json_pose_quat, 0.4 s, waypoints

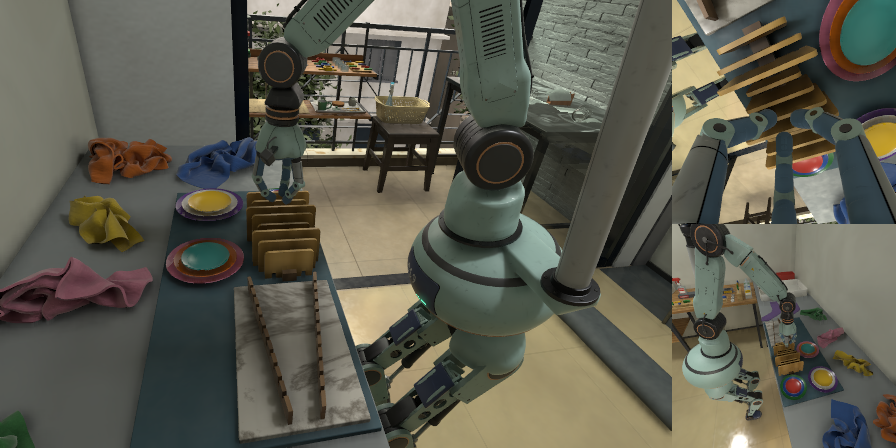R 343 -100 151, 0 0 -100, 61 -79 0, 17, tips 0 -17 147, 14 8 147, -14 8 146. Base. Camera 440 627 548, -24 -81 -53, -97 23 9
{"arm": {"position": [0.343, -0.100, 0.151], "rotation": [0.001, 0.947, 0.320, 0.000], "gripper": 0.017, "thumb": [0.000, -0.017, 0.147], "index": [0.014, 0.008, 0.147], "middle": [-0.014, 0.008, 0.146]}, "base": [0.000, 0.000, 0.000]}

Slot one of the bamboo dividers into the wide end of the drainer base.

{"arm": {"position": [0.334, -0.132, 0.138], "rotation": [0.002, 0.995, 0.096, -0.002], "index": [0.015, 0.008, 0.147], "middle": [-0.015, 0.008, 0.147]}}
